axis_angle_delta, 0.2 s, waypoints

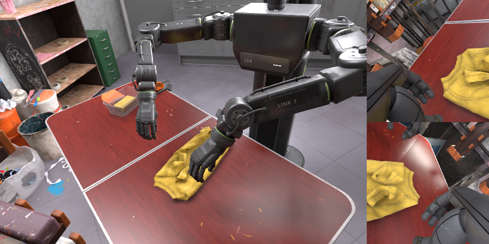R 576 -204 108, 0 0 -100, 85 53 -1, 26, tips 12 20 105, 18 59 105, 3 58 105, -10 59 102, -23 60 92. L 628 34 105, 0 0 -100, -84 54 0, 26, tips 13 -20 104, 18 -58 105, 3 -59 105, -11 -59 102, -23 -61 92. Base. Camera 987 290 619, -60 -52 -60, -59 80 -10

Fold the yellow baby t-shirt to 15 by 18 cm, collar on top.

right position: 3.2 3.7 -1.0; rotation: -0.09 -0.08 -0.99 3.5; gripper: 2.5; thumb: 0.0 0.0 -0.1; index: 0.0 0.0 0.0; middle: 0.0 0.0 0.0; ring: 0.0 0.0 0.0; little: 0.0 0.0 0.0
left position: 1.2 -2.1 -1.6; rotation: -0.10 -0.09 0.99 3.0; gripper: 2.6; thumb: 0.0 0.0 0.0; index: 0.0 0.0 0.0; middle: 0.0 0.0 0.0; ring: 0.0 0.0 0.0; little: 0.0 0.0 0.0
